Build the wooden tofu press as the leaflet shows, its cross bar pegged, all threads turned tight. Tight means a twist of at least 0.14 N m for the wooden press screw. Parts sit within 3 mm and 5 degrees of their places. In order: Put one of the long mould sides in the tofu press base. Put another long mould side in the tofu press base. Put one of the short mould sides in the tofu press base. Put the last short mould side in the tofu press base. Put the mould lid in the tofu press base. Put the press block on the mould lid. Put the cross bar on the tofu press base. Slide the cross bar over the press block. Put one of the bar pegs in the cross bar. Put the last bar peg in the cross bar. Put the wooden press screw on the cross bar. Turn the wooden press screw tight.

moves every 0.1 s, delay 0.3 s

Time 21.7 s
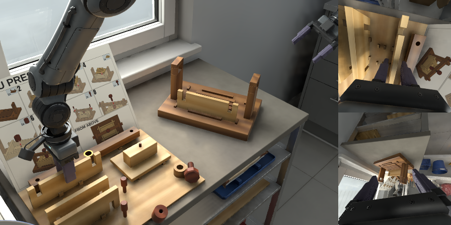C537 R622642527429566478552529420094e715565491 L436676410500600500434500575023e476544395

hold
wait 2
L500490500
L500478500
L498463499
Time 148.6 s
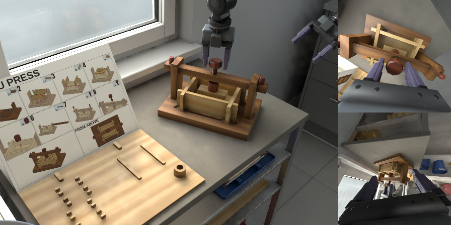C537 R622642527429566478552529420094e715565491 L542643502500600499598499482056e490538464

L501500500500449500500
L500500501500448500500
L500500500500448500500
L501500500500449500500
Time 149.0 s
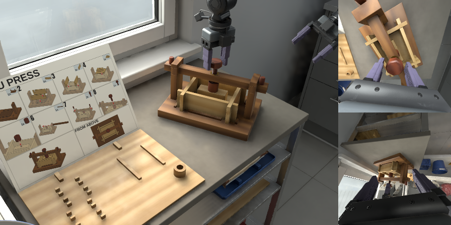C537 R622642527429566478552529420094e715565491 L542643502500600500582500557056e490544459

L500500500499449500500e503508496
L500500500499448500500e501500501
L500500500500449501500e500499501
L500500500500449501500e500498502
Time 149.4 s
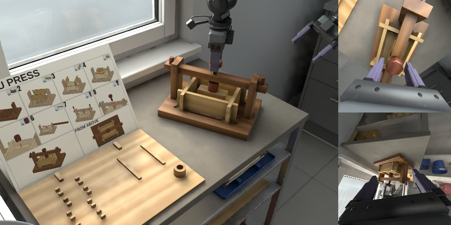C537 R622642527429566478552529420094e715565491 L542643502501600500516500599056e491549455

L500500500500448500500
L500500501500449500500e500500500
L500501499500449500500e500499501
L500499501500448500500e499498502
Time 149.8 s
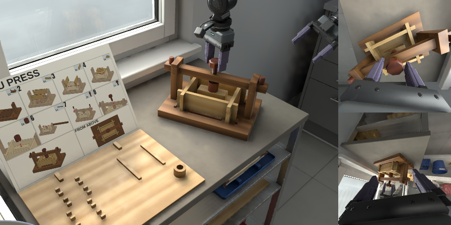C537 R622642527429566478552529420094e715565491 L542643502500600500440500580056e491549455

L500500499499448500500e500500500
L500500500500449500500
L500500500500449500500
L500500500500460500500
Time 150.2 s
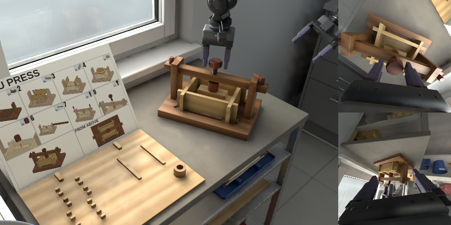C537 R622642527429566478552529420094e715565491 L542643502500600500400500503056e491550455

L500500500500482500500
L500500500500496500500
hold
hold
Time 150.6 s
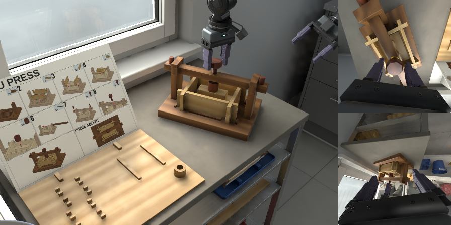C537 R622642527429566478552529420094e715565491 L542643502500600500419500442056e492553453

hold
L500500500500500500492
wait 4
L500500500500500500492
hold
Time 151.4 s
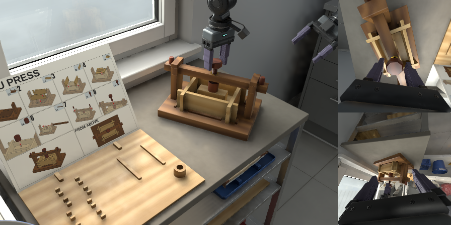C537 R622642527429566478552529420094e715565491 L542643502500600500419500441056e492553453

L500500500500500500492
hold
L500500500500500500492
L500500500500512500500e498495504
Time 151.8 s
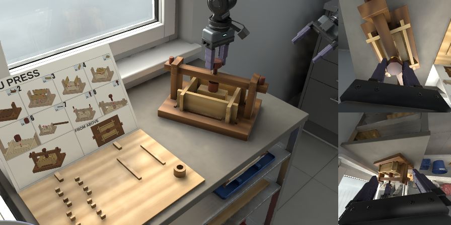C537 R622642527429566478552529420094e715565491 L542643502500600500419500441042e492553453

L500501500500533500500
L500501500500547500500
L500501500500551500500
L500501500500551500500e498488509
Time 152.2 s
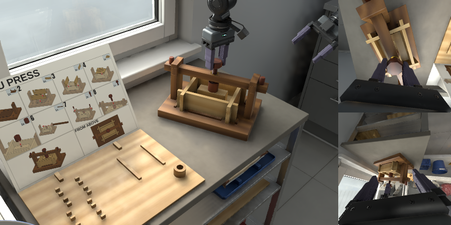C537 R622642527429566478552529420094e715565491 L542643502500600500415500448042e491552453

L500501500500552500500
L500501500500552500500
L500501500500551500500
L500501500500551500500e499486510
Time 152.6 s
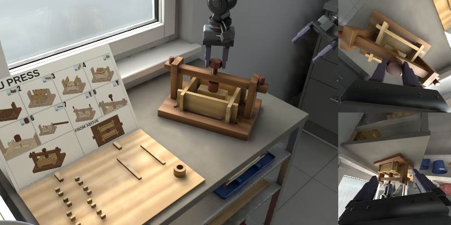C537 R622642527429566478552529420094e715565491 L542643502500600500405500530042e490546458

L500501500500552499500
L500501500500551500500
L500501500500551500500
L500501500500552500500e501486510
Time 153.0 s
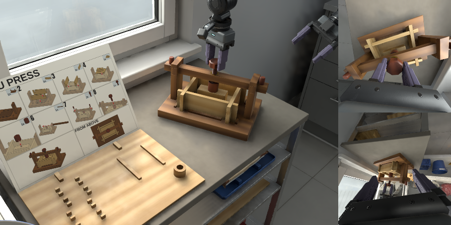C537 R622642527429566478552529420094e715565491 L542643502500600500455500589042e490541462

L500501500500552500500
L500501500500551500500
L500501500500551499500e503485511
L500501500500551499500
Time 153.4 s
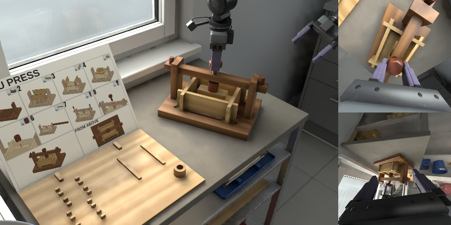C537 R622642527429566478552529420094e715565491 L542643502500600500533500594042e490535466

L500501500500551500500
L500501500500552500500
L500501500500552499500
L500501500500551499500e503493505
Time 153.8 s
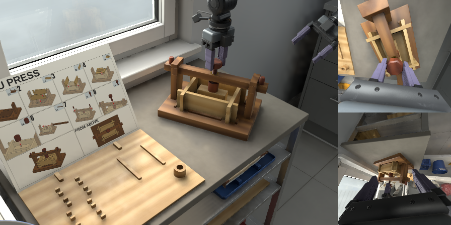C537 R622642527428566478552529420094e715565491 L542643502500600500586500552042e491530470

L500501500500551499500e499500499
L500501500500552499500e500500500
L500501500500552499500e499501499
L500501500500551499500e499501499
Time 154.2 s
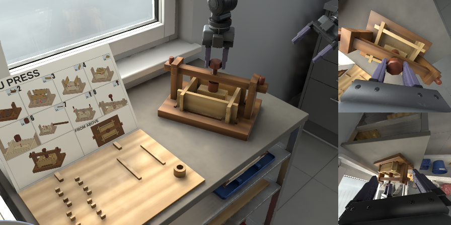C537 R622642527429566478552529420094e715565491 L542644502500600500594500465042e494526473

L500501500500551499500e500500500
L500501500500551499500e499502498
L500501500500552499500
L500501500500552500500
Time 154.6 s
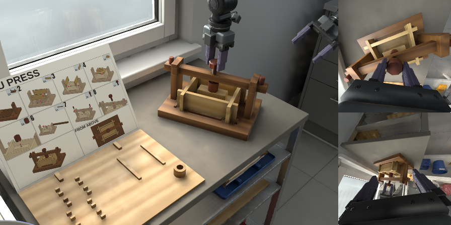C537 R622642527429566478552529420094e715565491 L542644502500600500549500413042e494525473

L500501500500552500500
L500501500500539500500
L500501500500518500500
hold
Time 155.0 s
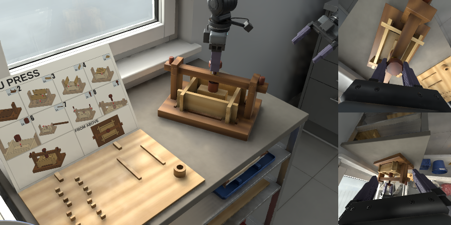C537 R622642527429566478552529420094e715565491 L542644502500600500463500407042e496521477

hold
L500501500500500500514
hold
hold
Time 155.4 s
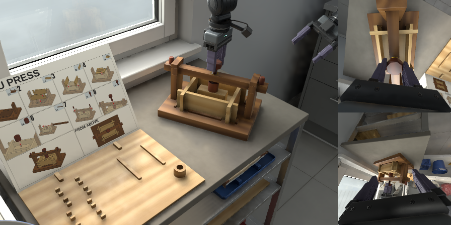C537 R622642527429566478552529420094e715565491 L542644502500600500440500420042e497520478

hold
L500500500500496500500
L500500500500478500500
L500500500500458500500
L500500500500450500500
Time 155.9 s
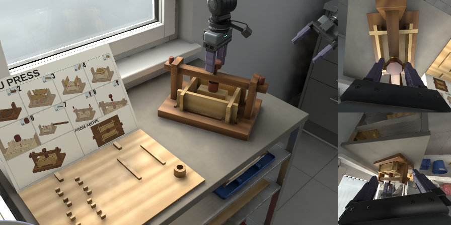C537 R622642527429566478552529420094e715565491 L542644502500600500440500420056e497520478

L500500500500449500500
L500500500500448500500
L500500500500448500500
L501500500500449500500
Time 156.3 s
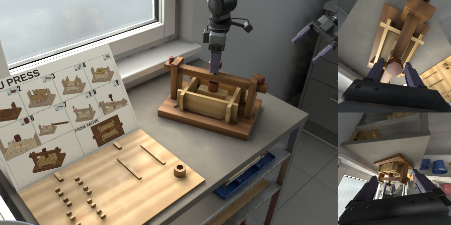C537 R622642527429566478552529420094e715565491 L542644502500600500489500401056e494525474

L500500500500449500500
L500500500500449500500
L500500500499448500500
L500500500499448500500
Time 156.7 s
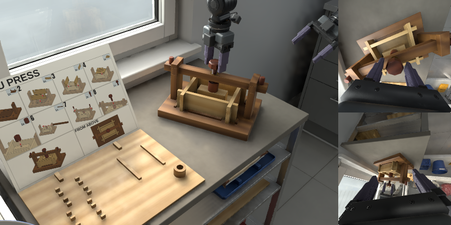C537 R622642527429566478552529420094e715565491 L542644502500600500564500423056e491532468

L500500500500449501500
L500500500500449501500
L501500500500449500500
L500501500500449500500e501510493
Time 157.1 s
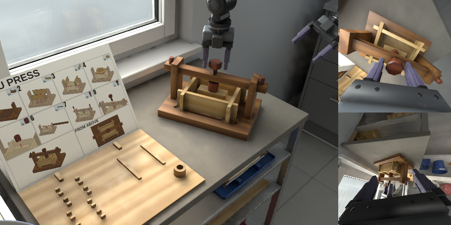C537 R622642527429566478552529420094e715565491 L542644502501600499600499492056e490539463

L499501500500449501500
L500500501500448500500
L501500500500448500500
L500500499499449500500
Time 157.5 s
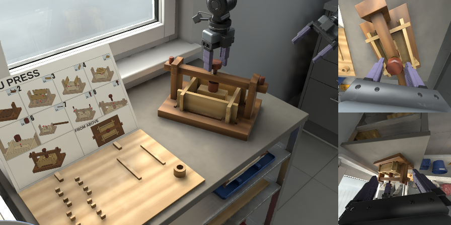C537 R622642527429566478552529420094e715565491 L542644502500600500569500573056e490545458

L500500500500449500500
L500500500500449501500e501504498
L500500500500449501500e500499502
L500500501500449500500e500498502
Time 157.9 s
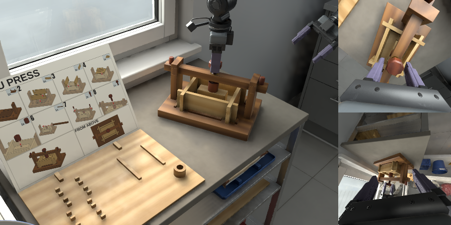C537 R622642527429566478552529420094e715565491 L542644502501600500506500600056e491550455

L500500500500449500500e500500500
L500500500500448500500e500499501
L501500500500448500500e500500500
L500499500500449500500e501502499
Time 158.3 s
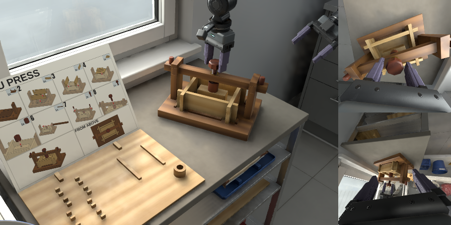C537 R622642527429566478552529420094e715565491 L542644502500600500433500574056e491551455

L500500500500449500500e500500500
L500500500500449500500
L500500500500452500500
L500501499500470499500
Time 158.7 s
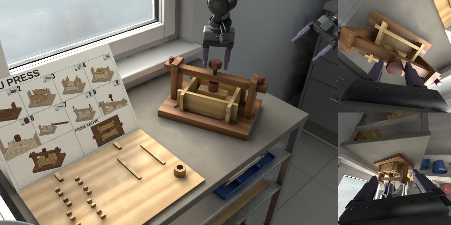C537 R622642527429566478552529420094e715565491 L542644502500600500400500503056e491551454

L500500500
L500499501500499500500
hold
L500500500
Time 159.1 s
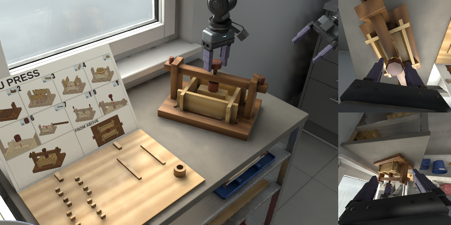C537 R623642527429566478552529420094e715565491 L542644502500600500418500442056e492554452

hold
hold
hold
L500500500500500500492
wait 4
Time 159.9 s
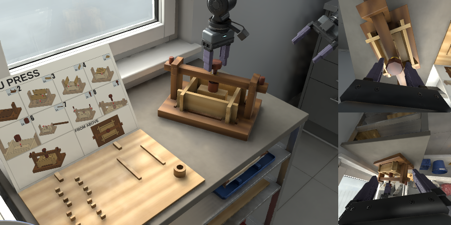C537 R622642527429566478552529420094e715565491 L542644502500600500419500441056e492554452

L500500500500500500492
hold
L500500500500500500492
hold
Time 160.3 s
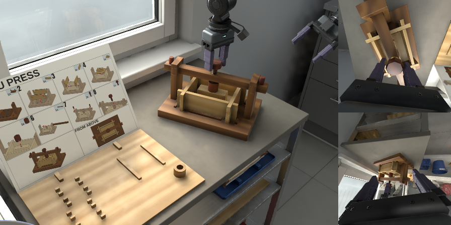C537 R622642527429566478552529420094e715565491 L542644502500600500419500441043e492554452

L500500500500500500492
L500500500500512500500e498495504
L500501500500533500500
L500501500500547500500
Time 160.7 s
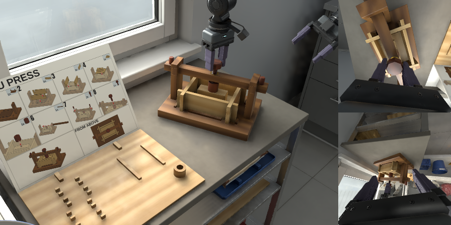C537 R622642527429566478552529420094e715565491 L542644502500600500419500441042e492554452

L500501500500551500500
L500501500500552500500e498487509
L500501500500552500500
L500501500500551500500
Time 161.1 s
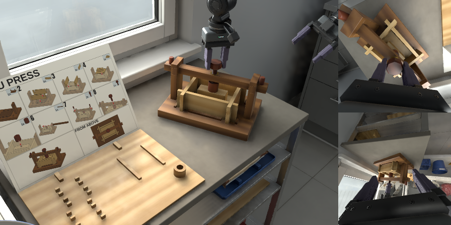C537 R622642527429566478552529420094e715565491 L542644502500600500400500491042e491551455

L500501500500551500500e498488509
L500501500500551500500
L500501500500552499500
L501501500500552499500e500486510
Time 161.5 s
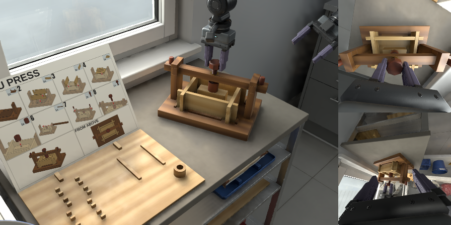C537 R622642527428566478552530420094e715565491 L542644502500600500431500572042e490544460

L501501500500551500500
L501501500500551500500
L500501500500552499500
L500501499500552500500e503485511
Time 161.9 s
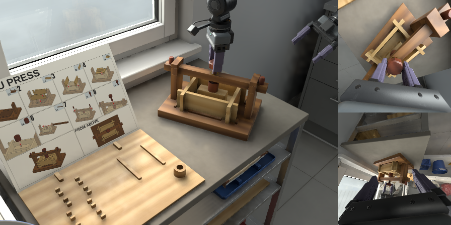C537 R622642527428566478552529420094e715565491 L542644502500600500493500600042e490540463

L500501499500551500500
L501501500500551500500
L501501500500551500500
L500501499500552499500e506484512
